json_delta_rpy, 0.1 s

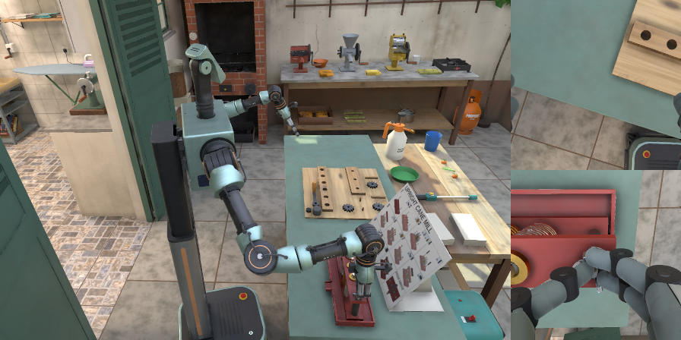R 459 -540 143, 1 0 -100, -22 -97 0, 0, tips 0 -10 142, 12 0 143, -12 8 146. L 542 488 253, 44 0 -90, 0 -100 0, 126, tips 0 75 145, 12 -74 147, -12 -74 147. Base. Camera 8 -1210 1100, 15 83 -53, 98 -20 -4

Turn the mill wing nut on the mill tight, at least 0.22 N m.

{"right": {"position": {"x": 1.5, "y": -1.9, "z": 2.1}, "rotation": {"roll": -0.1, "pitch": -0.4, "yaw": -0.6}}}
